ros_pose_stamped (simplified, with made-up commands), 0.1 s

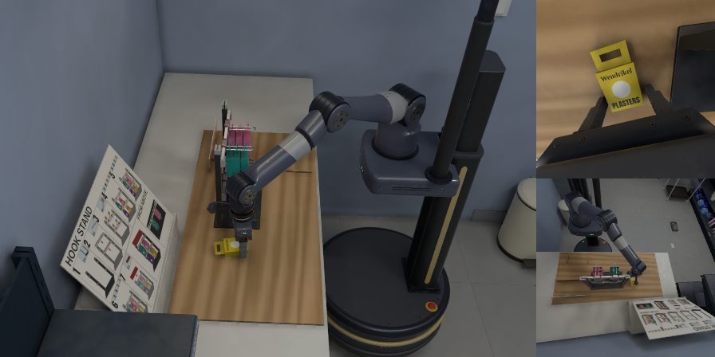R 569 425 25, 0 0 -100, 18 -98 0, 70. Base. Camera 498 1584 1277, 0 -76 -65, -100 -3 3
pose: {position: {x: 0.5694, y: 0.4245, z: 0.0247}, orientation: {x: 0.996, y: 0.091, z: 0.001, w: 0.001}}
gripper: {position: 0.0699}
base: {forward: 0.0000, left: 0.0000, turn_left: 0.000}

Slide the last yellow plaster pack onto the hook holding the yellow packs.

pose: {position: {x: 0.5698, y: 0.4249, z: 0.0222}, orientation: {x: 0.996, y: 0.091, z: 0.002, w: 0.000}}
